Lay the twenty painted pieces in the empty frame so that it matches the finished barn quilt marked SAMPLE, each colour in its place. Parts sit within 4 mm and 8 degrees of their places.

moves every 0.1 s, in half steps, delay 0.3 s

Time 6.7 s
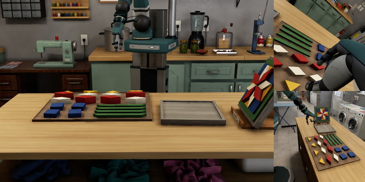C516 R474562673500600500468500405028t515517624i515577625m506544574e501455767

R500542500e500540500
R500540500e500540500
R500538500e499540502
R498536499e501540504
R498530499e502540507
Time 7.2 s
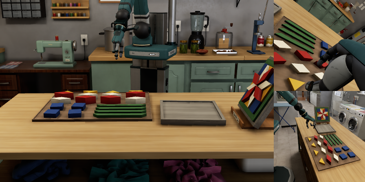C516 R474573673500600500468500405028t515517624i515577625m506544574e501465767

R500524500e502532507
R499516502e501520503
R500510500e500510500
hold
R500502500
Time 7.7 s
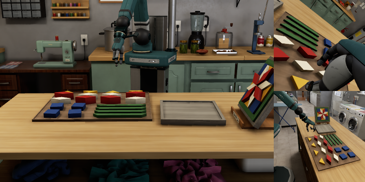C516 R474580673500600500468500405028t515517624i515577625m506544574e501474768

hold
hold
R497492503
R488482509500502500500
R460478522500510500500
R431482537500518500500
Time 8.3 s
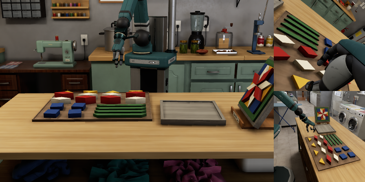C516 R474581673500600500468500405028t515517624i515577625m506544574e501475768

R415508546500522500500
R412536549500524500500
R423564542502520501500
R439580533502516501500
R457570525499510502500
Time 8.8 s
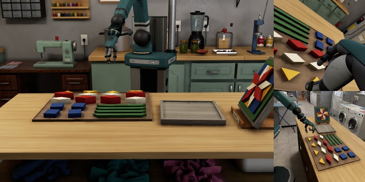C516 R462578680500600500457500410028t515517624i515577625m506544574e501474772

R472546518499506502500
R485522512
hold
hold
hold
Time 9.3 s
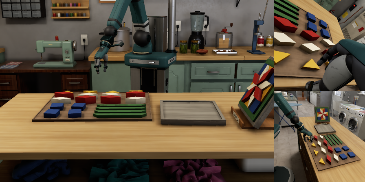C516 R448595687500600500446500416028t515517624i515577625m506544574e493477763

hold
hold
B501500504
B506500515
B512500530
R501502496 B518501545
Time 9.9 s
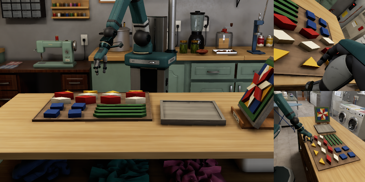C516 R447595688500600500446500416028t515517624i515577625m506544574e492477763

B522501557
B525501565
R500500500 B527502570
B528502571
R502500501 B526502566
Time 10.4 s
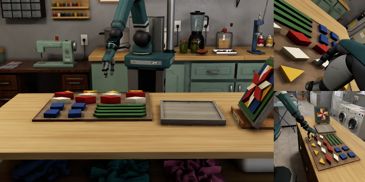C516 R463595671500600500459500409028t515517624i515577625m506544574e495477754

B523501558
B519501547
B514501534
R498500499 B507500519
hold
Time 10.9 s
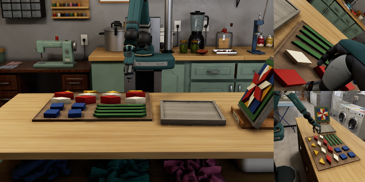C516 R494595648500600500484500401028t515517624i515577625m506544574e505477735

hold
hold
hold
R499492496t500506500i500496500
R494484487
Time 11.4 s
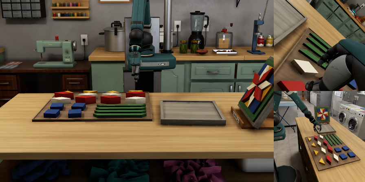C516 R498595646500600500487500401028t515517624i515577625m506544574e506477733

R485482465501498504500i500496500
R476484438500494506500t500503500i500496500
R467490409501492509500t500504500m500500499
R461498390501492509500t501514497i501487498m500500497
R458506387501492509500t500504499i500496499m500500499
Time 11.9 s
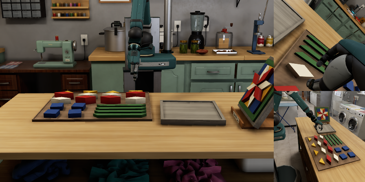C516 R496592640498600500488500401021t515523624i516573625m506544574e506478732

R460516394498492510500t499497500i499501500m500500501
R466538413497492508500i499506501
R474558431498494506500
R479570446498494506500
R483574458499496504500t500499500
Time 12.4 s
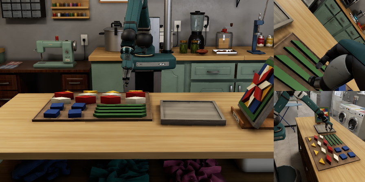C516 R486594612490599501496500400013t515527624i515567625m506544574e502488713

R489558471499498504500
R494538483
R498518493
hold
hold
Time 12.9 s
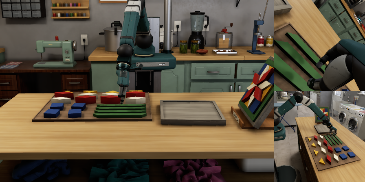C516 R481612600486599501500501400018t515524624i515570625m506544574e498503696

hold
R497510490
R492520480
R492532476
R493536478
R494528487
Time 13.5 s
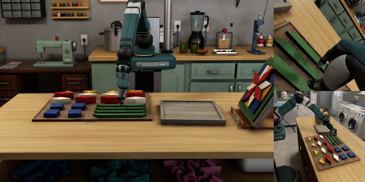C516 R481614598486599500500500400018t515524624i515570625m506544574e497506694

R497518497
R500508500
hold
hold
hold
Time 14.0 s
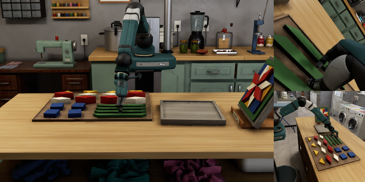C516 R479620594486599500500500400018t515524624i515570625m506544574e496512690

Rt501504500i500496500
hold
Rt500504500
Rt500503500i500496500
Rt500503500i500496500
Rt500503500i500496500
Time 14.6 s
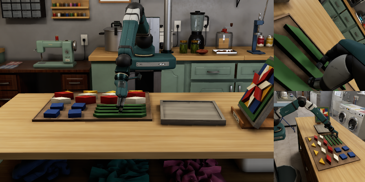C516 R479621594486599500500500400012t515527624i515566625m506544574e496512690

Rt500499500i500499500
Rt500503499i500496499m500500499
Rt501505498i501494498m500500497
Rt501507498i501494498
Rt500506499m500500497
Rm500500497
Rm500500497
Rm500500497
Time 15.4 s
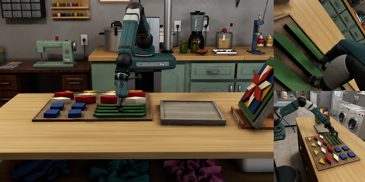C516 R479621594486599500500500400009t516529624i516563625m506544572e496512690

hold
R500494500m500500497
R500482500
R500464500
R502444501
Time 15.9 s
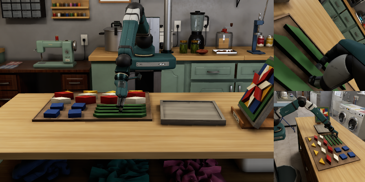C516 R479620594486599500500500400009t515529624i516563625m507544567e496512690

R514428497499502497500
R535420491498504493500
R562426482496506488500
R591442473494510481500
R612464468494512476500
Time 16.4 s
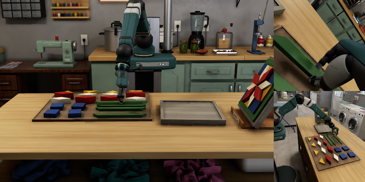C516 R483605593488599499498499400009t515529624i516563625m507544566e499504695

R626486465495514473500
R630498464493514472500
R633500463494514470500
R630500464496514471500
R627502466498514471500
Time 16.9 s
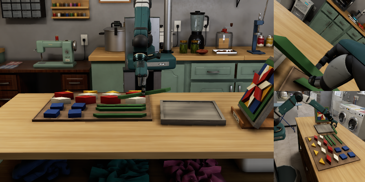C516 R513596585510599494486496401009t515529624i516563625m507544566e509504695

R615506470497514473500
R597508474498512476500
R568512482498508482500
R538514490499504491500
R518510496
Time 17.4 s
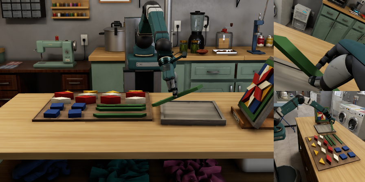C516 R543597577531594490474498404009t515529624i516563625m507544566e519510690

hold
hold
hold
R497506501499502497500t501506499i500495499m500501499
R497512501499504497500
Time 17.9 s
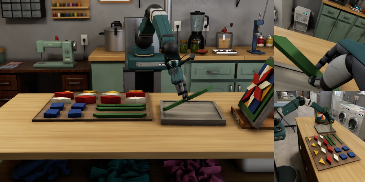C516 R551599575537592489471500404009t515529624i516563625m507544566e523515688

R504520501499504496500
R509530499498502495500
R516540497
R520546497500498500500
R520550497500498500500
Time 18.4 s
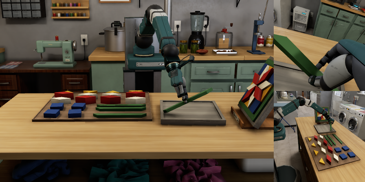C516 R552604575539591487469500405009t515530624i515564625m507545565e523516687

R516548497500498500500
R511536500
R506526500
R502514501
R500504500
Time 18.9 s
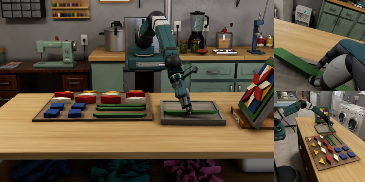C516 R557616574539591488471500404009t516530624i515564625m507545565e526524683

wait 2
Rt500503499i500497499
Rt500501500i500500501
Rt500498500i500502500
Rt500496500i500504500
Rt500493500i500506499m500500502
Ri500505500m500498504
Rt500497500m500499503
Rm500500506
